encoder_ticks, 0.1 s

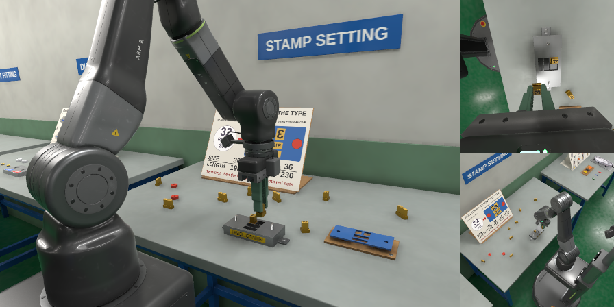R joints 11 31 112 0 37 -102, 399 -136 102, 0 0 -100, 100 2 0, 15. Torso joints 518. Base. Camera -179 -455 392, 80 55 -24, 55 -83 -5
2178,2403,3317,2043,2473,882,15,518,0,0,2048

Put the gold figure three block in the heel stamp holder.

2130,2439,3270,2048,2480,935,0,518,0,0,2048
